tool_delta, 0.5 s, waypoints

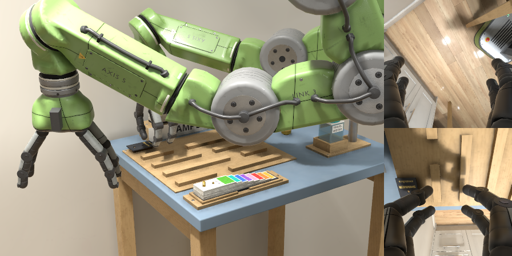R -96 463 1240, 2 100 -1, 51 -2 -86, 44, tips 18 -30 147, 18 30 147, -18 30 147, -18 -30 147. L -212 381 845, -2 100 8, 100 2 -2, 126, tips 18 74 147, 18 -74 147, -18 -74 147, -18 74 147. Base. Camera 1368, -1 34 94, 100 3 0

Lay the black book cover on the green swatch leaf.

R496419522502499499500t500500500i500500500m500500500r500500500 L500500500 B500500500
